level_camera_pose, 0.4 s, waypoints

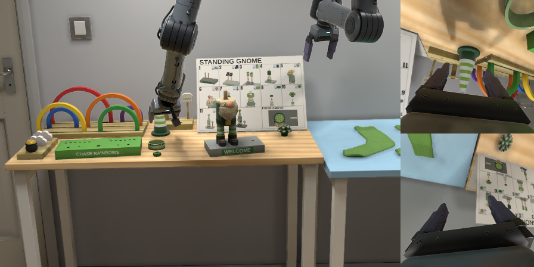R 438 341 2124, -12 95 28, -92 0 -38, 94. L -158 532 2016, -20 64 74, -96 0 -27, 80. Base. Camera 614, -1 29 96, 100 3 0
R609585781488595528408500462094 L461633754480564574404500473080 B500500500

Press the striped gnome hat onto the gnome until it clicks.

L460634755480564574404500473080
